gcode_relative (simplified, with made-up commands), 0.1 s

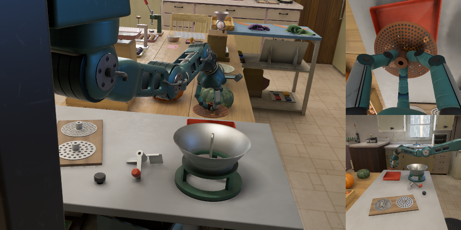R 785 42 943, 22 2 -98, -96 19 -21, 18, tips 0 -20 152, 13 8 151, -15 8 151. Base. Camera -367 -418 1430, 81 43 -40, 49 -87 5

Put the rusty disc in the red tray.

G91 G1 X-0.3 Y0.0 Z-8.5 A0.0 B0.0 C0.0 S3.4
